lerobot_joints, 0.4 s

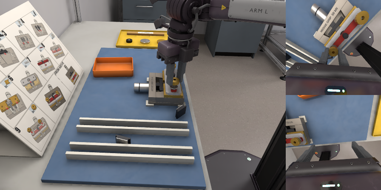R joints -8 1 -8 103 0 -94 9, 407 -176 124, 0 0 -100, 0 -100 0, 110. L joints 6 -5 -34 82 70 -89 88, 419 69 100, 0 0 -100, -83 -56 0, 27. Torso joints 945. Base. Camera 490 641 450, 3 -81 -59, -100 -5 2
{"right_j1.pos": -8.0, "right_j2.pos": 1.2, "right_j3.pos": -8.3, "right_j4.pos": 102.5, "right_j5.pos": -0.3, "right_j6.pos": -94.5, "right_j7.pos": 8.7, "right_grip.pos": 100, "left_j1.pos": 6.2, "left_j2.pos": -5.1, "left_j3.pos": -34.1, "left_j4.pos": 81.8, "left_j5.pos": 69.9, "left_j6.pos": -88.9, "left_j7.pos": 88.4, "left_grip.pos": 24, "t1.pos": 945.4, "forward.pos": 0.0, "left.pos": 0.0, "turn_left.pos": 0.0}

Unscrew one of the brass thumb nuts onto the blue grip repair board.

{"right_j1.pos": -8.0, "right_j2.pos": 1.5, "right_j3.pos": -9.9, "right_j4.pos": 102.7, "right_j5.pos": 3.8, "right_j6.pos": -94.1, "right_j7.pos": 15.1, "right_grip.pos": 64, "left_j1.pos": 6.5, "left_j2.pos": 1.6, "left_j3.pos": -37.9, "left_j4.pos": 88.1, "left_j5.pos": 67.2, "left_j6.pos": -95.2, "left_j7.pos": 81.7, "left_grip.pos": 0, "t1.pos": 945.4, "forward.pos": -0.1, "left.pos": -0.2, "turn_left.pos": 0.0}
